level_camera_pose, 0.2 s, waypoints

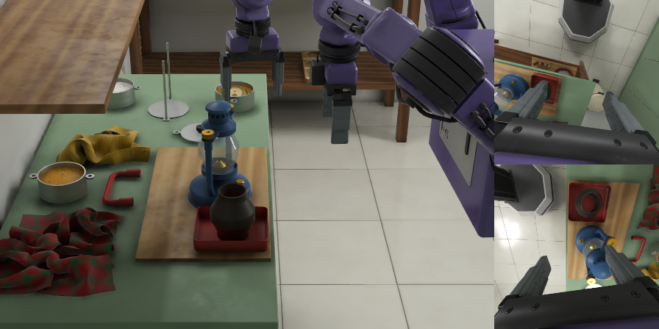R 7 675 1503, -1 100 0, -97 -1 -23, 93. L 151 639 1287, 0 100 0, 6 0 -100, 94. Base. Camera 972, 0 49 87, 100 0 0
R502669626499600500403499477093 L538660572500600500506500400094 B500500500

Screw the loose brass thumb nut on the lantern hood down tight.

R507668626501600500408501461093 L537660572
